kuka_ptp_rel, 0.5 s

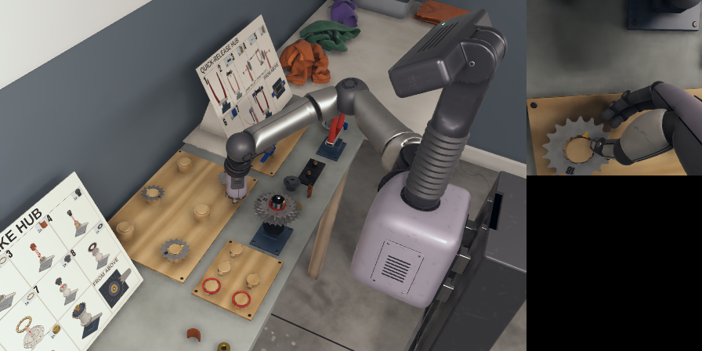R joints 96 48 66 102 -103 -74 -71, 500 -207 862, 47 -59 -65, -40 51 -76, 22, tips 13 22 105, 20 56 105, 5 57 105, -8 34 55. Torso joints 768. Base. Camera 70 747 1816, 26 -71 -66, -90 -43 10

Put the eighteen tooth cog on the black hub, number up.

PTP_REL {A1 -0.47, A2 -2.03, A3 -2.12, A4 1.59, A5 -9.72, A6 -2.76, A7 6.66}
